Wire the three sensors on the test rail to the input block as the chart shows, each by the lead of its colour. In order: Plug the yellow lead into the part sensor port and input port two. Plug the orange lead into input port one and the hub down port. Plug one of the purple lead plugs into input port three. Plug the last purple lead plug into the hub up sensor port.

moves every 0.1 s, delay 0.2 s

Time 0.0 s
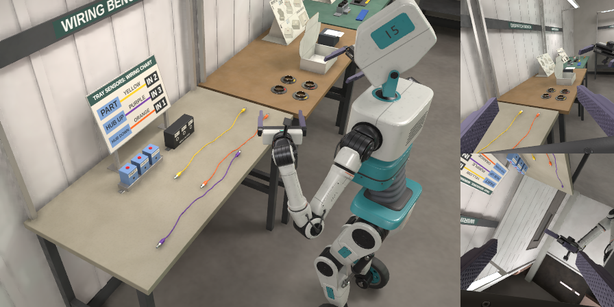C539 R612721665420507440558533426128e695784692 L546719580505507600600496495128e569784505

hold
B504500503
B513500512
B526501524
R497501501 B539501536
L498501500 B550502545
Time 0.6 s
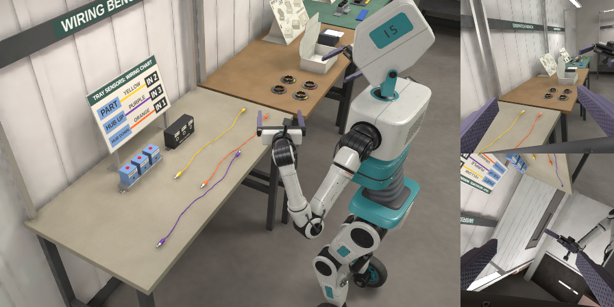C539 R605720666422507437561534428128e687784697 L542719579502507600600496499128e567784506

B557502552
B561503556
B563504558
B561504557
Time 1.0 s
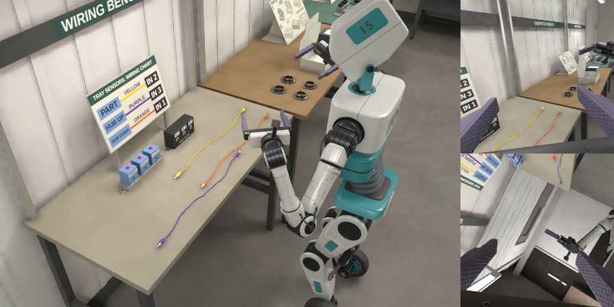C539 R573721671433507426571533438128e650784714 L524719575487507599599496514128e560784507

B557503553
B550502546
B540501537
B528501526
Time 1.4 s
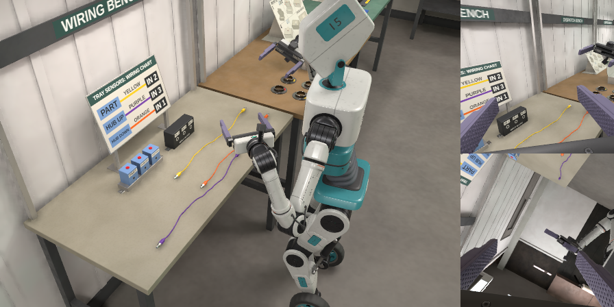C539 R538721671446507416580533451128e608783725 L506719568471507595595495529128e553784506

B516501515
R503499500 L501499500
hold
hold
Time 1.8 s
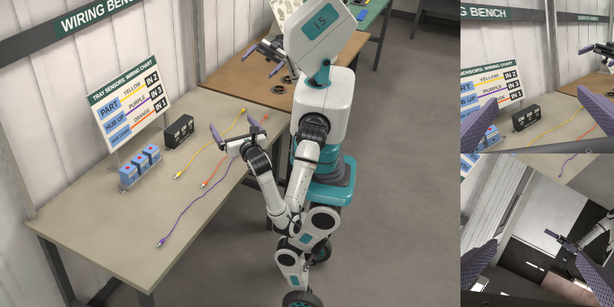C539 R527721669450507414583533455128e594783728 L500719565466507594594495534128e550784506

hold
hold
hold
R500500500
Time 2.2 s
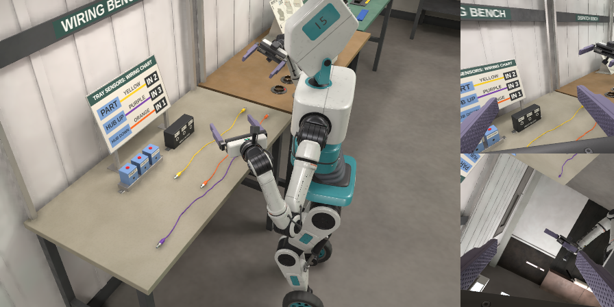C539 R528721669450507414583533455128e594784727 L501719565466507594594496534128e551784506

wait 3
R499506505504501498492 L489505504499497500495
R498513510509503497479 L477510508497492499485
R497519515514504495500 L465516511495488498500
R496524519517505493464 L457519512495485497488
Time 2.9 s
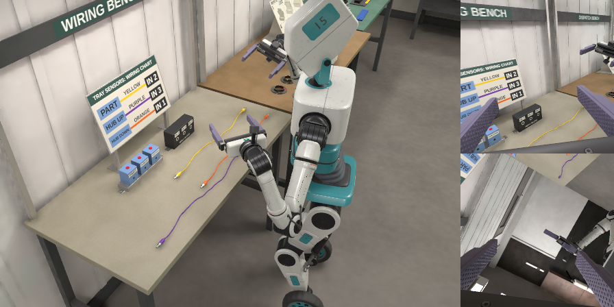C539 R528722671449512415583534455128e595781730 L497720566463508593593496537124e551784506

R495527521519506492500 L452523512494483497500
R496529521520506491468 L449524511493482496488
R496529522520506490500 L449526508493480496500
R495529522520506490485 L450527506494479495487
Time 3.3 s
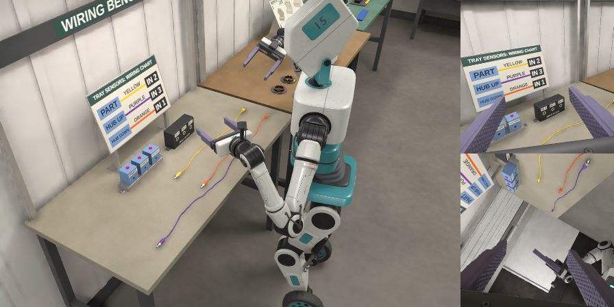C539 R526733679445538425583537458082e600771738 L478729572444518581582496557092e551781503

R495529522520506490500 L452528504494478494500e485483492
R496529522519506489485 L453528502494478494485e477482497
R496529522519506489500 L456529499495477493500e471485504
R496528521519507489488 L459531497495475492484e465492514
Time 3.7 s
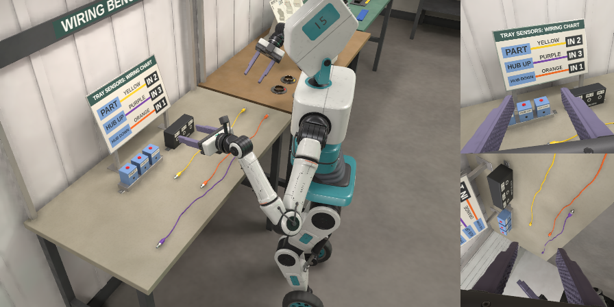C539 R524746688448566446585536462052e603757745 L457741574425530559561496579066e544774499

R496528521518507488500 L463532495496474491500e461500526
R496528522518506488500e479486502 L468532495497474490489e461506536
R495529521517506487500e478487501 L474533497497473489500e463506542
R496529521517506487500e478487500 L481534499498472489500e464495538
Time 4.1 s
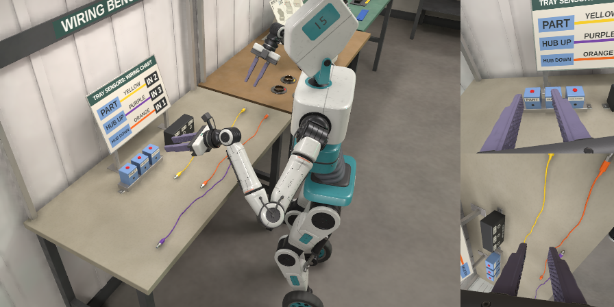C539 R522758698458586472587531463035e598748748 L440754573414544527528497596036e529773509

R497529520517506487500e477489498 L488534502499472489500e464479526
R497528519516506487500e475491497 L494533503500472489500e465470522
R496528519516505487500e474491495 L500532505502472489500e468474529
R496528520516505486500e474491494 L506533511503472489500e472482539
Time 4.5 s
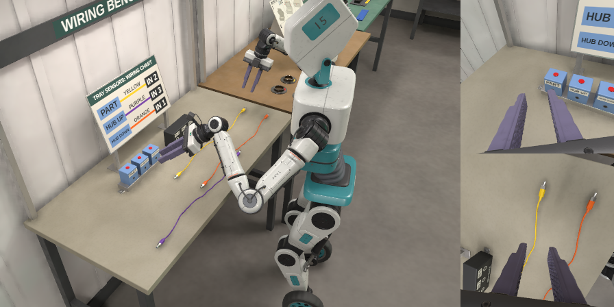C539 R520771707474597498589523462035e587743747 L432769573419558490486498599035e513766522

R496529520515506486500e473493492 L511533518504472489500e476487546
R496529519515506486500e473492491 L515533525506472489500e478480545
R496530518514506485500e472488490 L519532530507473490500e479468541
R497529517514505485500e471487488 L520529533507474491500e483467543
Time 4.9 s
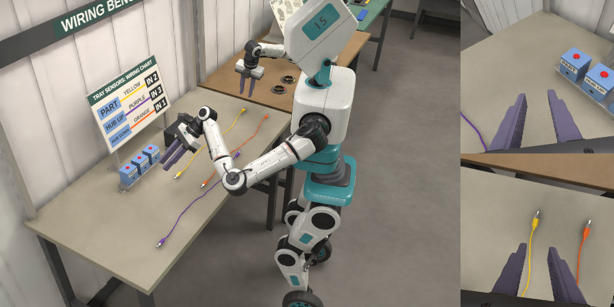C539 R518783715497597523590513458035e576740744 L435784579440571463446499584035e502758541

R497528517513505487500e473493487 L518526533507476493500e491480543
R497526515511504489500e477499487 L516524533507480494500e497490540
R498521511507502492500e485498491 L510520526506486496500e500495529
R499516507503501496500e493496496 L504516517504492498500e500495518
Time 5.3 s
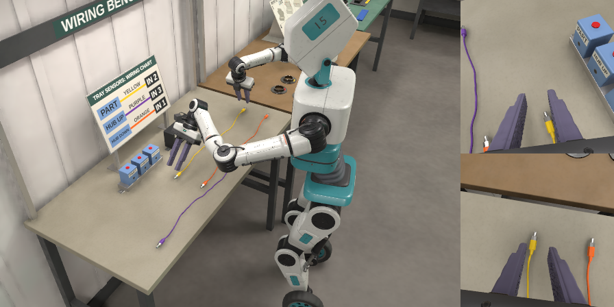C539 R517796723520589541588503452035e564737738 L443796593466581452419500558035e497748559

R500509504e499496500 L501510508e500496507
hold
hold
hold
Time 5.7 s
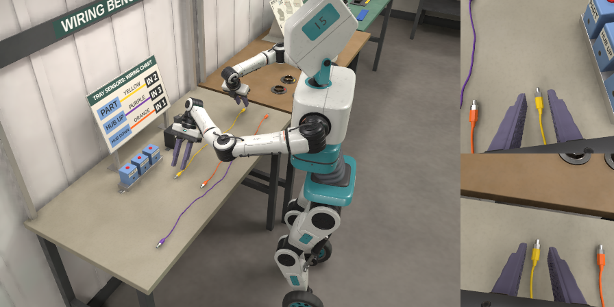C539 R516801726526586545587500451035e562735737 L445802599473584452413500549035e497747565

R499511500e499500500 L499510500e500501500
R500520500e498499499 L500519501e500500500
R500521500e497497498 L500521501e500499500
R500517499e497496498 L500517500e500498500
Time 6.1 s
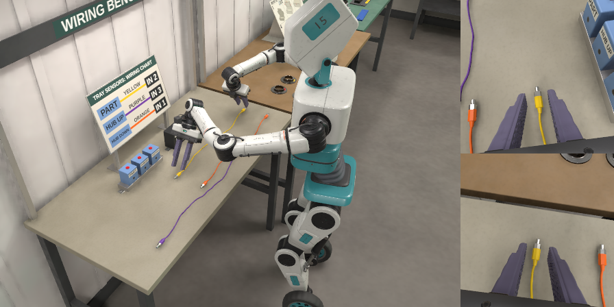C539 R516805726525586545587500451035e561735736 L445805599473584452413500549035e497747565

R500512499e497498498 L500512500
R500508500 L500508500
R500504500 L500504501
R500502500 L500502500
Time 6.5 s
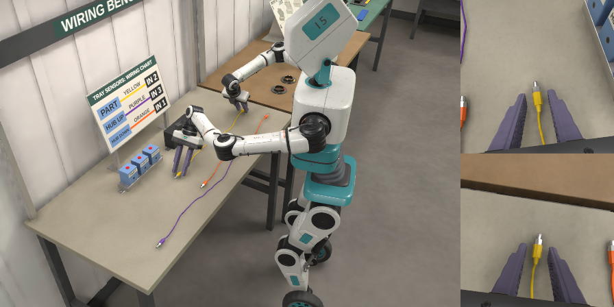C539 R516811726525586545587500451035e560734735 L445811600473584452413500549035e497747565

hold
R500502500500500500465 L500502500500500500465
hold
hold
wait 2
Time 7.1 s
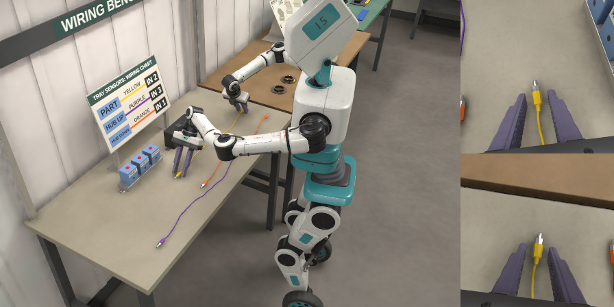C539 R516811726525586545587500451035e560734735 L445811600473584452413500549027e497747565

hold
hold
hold
R497493497499498500500 L498494499500503500500
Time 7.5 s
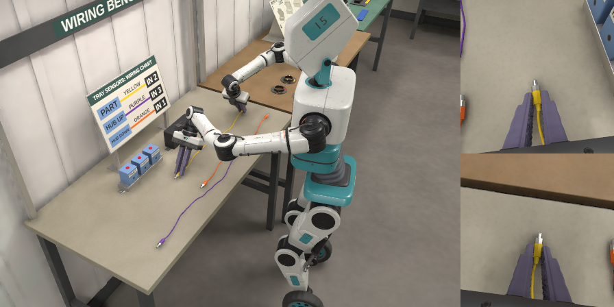C539 R516811726525586545587500451013e560734735 L445811600473584452413500549013e497747565

R493483491499494500500e496485498 L497486498500506500500
R485479480500487500500e487480491 L495481494500513500500
R478481471501480500500 L492481492500521500500
R472487465501476500500 L488485489500526499500
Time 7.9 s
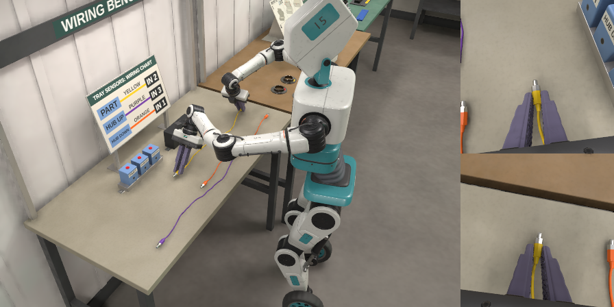C539 R513806721520586546592500460013e557730734 L444806599468584455419500558013e496745560

R470492462500474500500 L486489487500527499500
R469495460500473500500 L484492485500527500500
R469496459499473500500 L484494484500527500500
R469496459499473501500 L483496485501527500500
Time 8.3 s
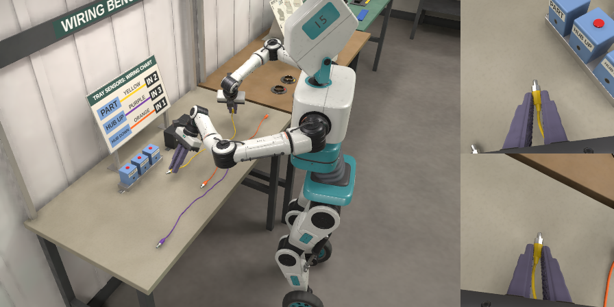C539 R500802705502586551600500497013e548727725 L438801593453584471448500585013e497740542

R469497459500473501500 L483498485501527500500
R469498458500473500500 L484499485500528500500
R469499458500473500500 L484500485500528500500
R470499457499473501500 L483501485500527500500
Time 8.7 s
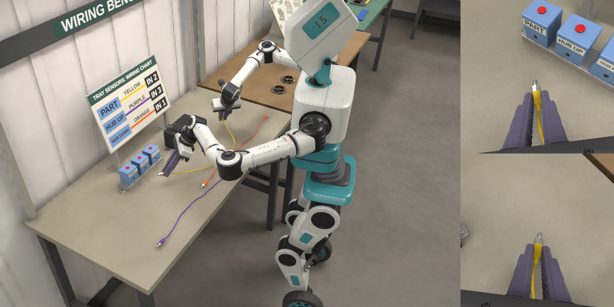C539 R487800687481586548593499537013e541725715 L431800586446584493487500599013e502738525

R471500457499472501500 L483501484500527500500
R470500457500472501500 L483501485500528500500
R470501459500473500500 L483501485500527500500
R470503464500478500500 L480503487500521500500
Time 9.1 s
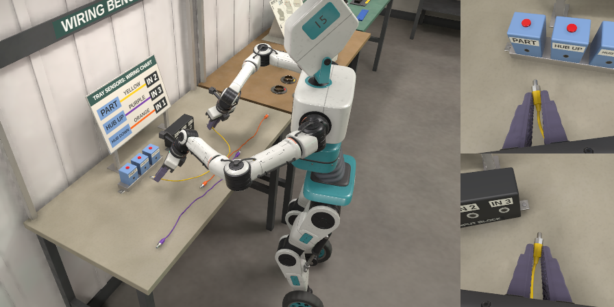C539 R474800668463586536570500572013e536725707 L424800580448584515528500596013e509737513

R471505471499484500500 L478504490500514501500
R476505486499491501500 L481504497500507501500
R482503500 L486503503
R491502505 L493501504
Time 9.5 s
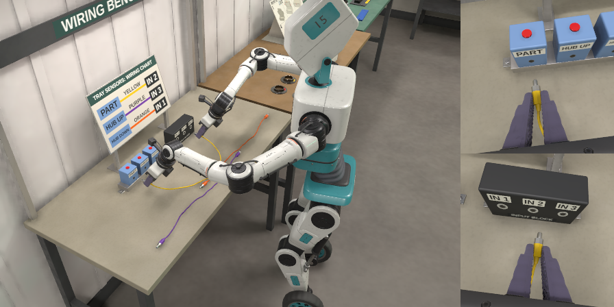C539 R462802656456586526550500587013e533726699 L415802576452584527549499587013e508738514

R497501502500500500500 L498500502
hold
hold
R493499502 L494499503500501500500
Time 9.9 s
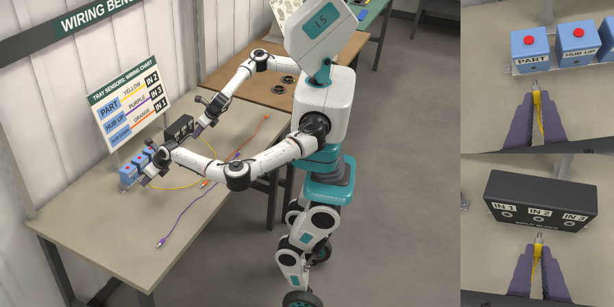C539 R459802657455586525549500587013e532727699 L413802577452584527549500587013e507739516

R486499503 L489498506
R486499504 L488499508
R488500505 L489500507
R489499506 L489499506
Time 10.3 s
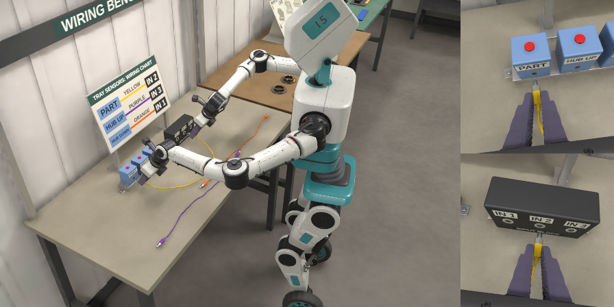C539 R455802658455586526549500587013e532727697 L410802579453584527550500587013e505739520

R489499506 L489498506
R488498507 L488498507
R486498508 L487498507
R487498507 L488498507
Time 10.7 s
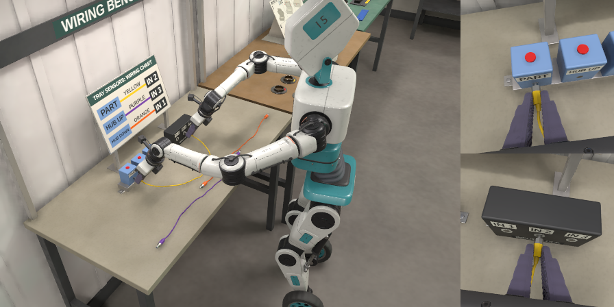C539 R452802660457587525549500587013e531728696 L407802580454585527550500587013e502739525

R490498505 L491498504
R497499501 L497499501
R502500499 L502500498
R503500498 L503500498
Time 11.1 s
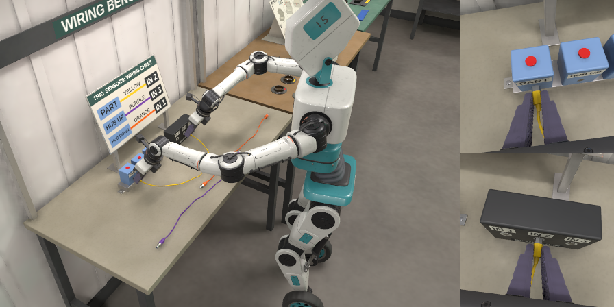C539 R451802660457586525550500587013e531728696 L406802581454585527550500587013e502739526

hold
hold
L501499500500500500500
hold
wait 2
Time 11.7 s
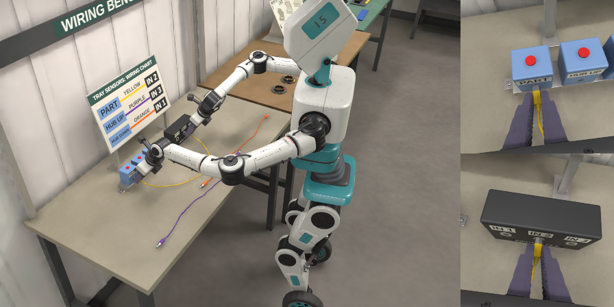C539 R451802660455585526549500587013e532728697 L406802581452583527549500587013e503740524

R503499498500500499517 L501499499500500500517
hold
hold
hold
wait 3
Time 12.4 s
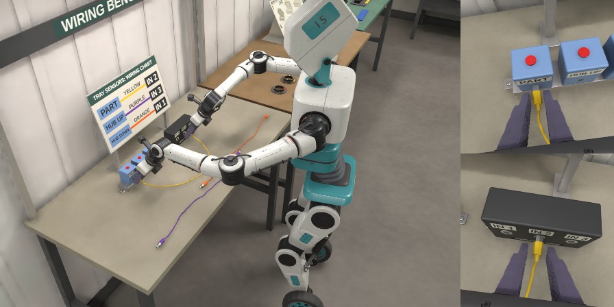C539 R452802660455586526549500587030e532728696 L406802581452583527549500587030e503740524

hold
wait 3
R499500501 L500500501
hold
hold
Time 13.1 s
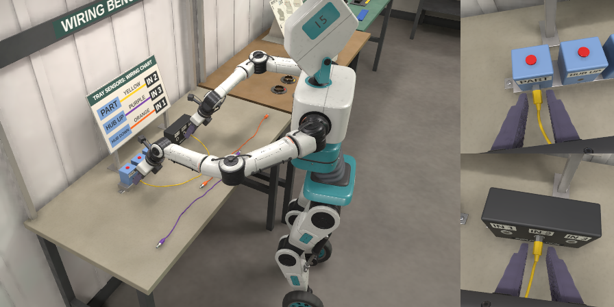C539 R451802660455586526549500587030e531728696 L406802581452583527549500587030e503740524

hold
R506490499 L504493498
R514480499500501500500 L510484496500499499500
R526476504500507500500 L518478496500495499500
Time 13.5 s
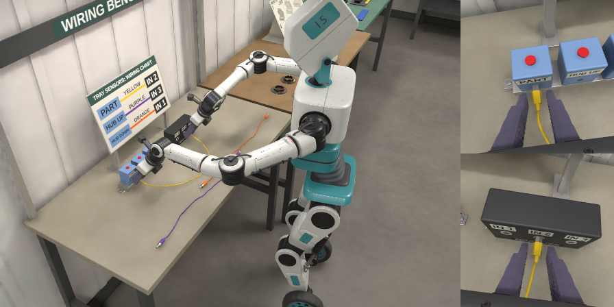C539 R452801660456586526549500587030e532727697 L407801581452583527549500587030e503739523

R536479511500514500500 L524478499499490500500
R543486519500519500500 L528484503499484499500
R547494525499523499503 L531492505500480499503
R548498528499525499500 L533497505500478499500
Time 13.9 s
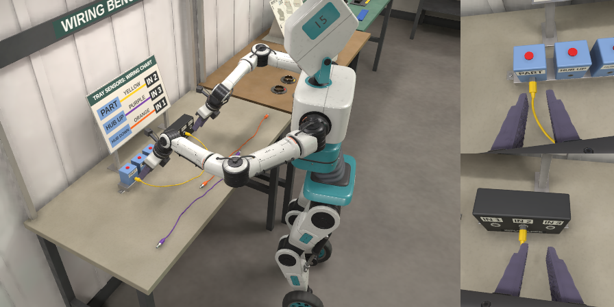C539 R467792664460586533564500577030e535721703 L416792580449584519536500593030e506735517

R549499529500526499500 L534498504500477499500
R549500529500526498500 L534498504500476499500
R548501530500525498500e512493518 L534499503500476499500
R548501530500525499500e514487518 L534500503500476499500
